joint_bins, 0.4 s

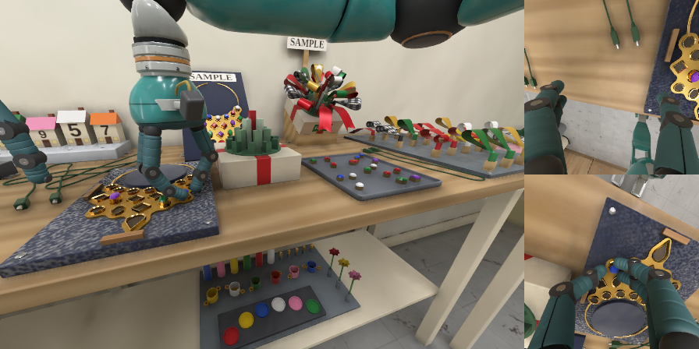R joints 99 32 -69 91 84 -92 -37, 468 16 886, 0 0 -100, -45 89 0, 11, tips 0 -16 146, 12 10 145, -12 14 146. L joints 116 70 -92 112 -84 90 -23, 457 242 950, 0 26 -97, 2 -97 -26, 126, tips 0 75 146, 12 -74 147, -12 -74 147. Torso joints 436. Base. Head -16 23. Camera 193 -26 1010, 89 -26 -38, -28 -96 0

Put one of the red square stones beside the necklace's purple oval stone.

130 145 135 141 136 122 125 28 128 128 128 128 127 129 128 127 128 134 109 125 123 133 127 141 255 128 128 128 128 128 128 128 128 128 128 128 128 128 128 128
